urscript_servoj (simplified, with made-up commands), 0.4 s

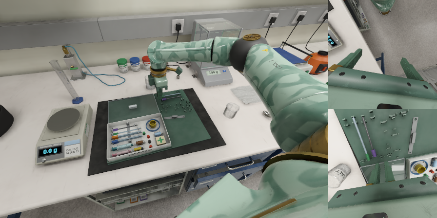R joints 98 41 -102 75 120 -93 -11, 577 -293 73, 0 0 -100, -96 29 0, 14. L joints 147 86 -120 128 -122 128 -148, 342 382 237, 0 -1 -100, -57 82 0, 110. Torso joints 299. Base. Camera 149 -43 509, 57 -37 -73, -54 -84 0
right: servoj([1.7051, 0.7210, -1.7781, 1.3166, 2.0999, -1.6195, -0.1986])
right: rq_move(223)
left: servoj([2.5688, 1.5041, -2.0969, 2.2347, -2.1247, 2.2354, -2.5881])
left: rq_move(0)
set_torso([0.299])
set_base([0.000, 0.000, 0.0000])

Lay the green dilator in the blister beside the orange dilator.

right: servoj([1.6448, 0.7278, -1.7233, 1.0813, 2.0999, -1.6276, -0.4327])
left: servoj([2.5693, 1.5047, -2.0970, 2.2348, -2.1257, 2.2367, -2.5891])
set_base([0.000, 0.000, -0.0004])
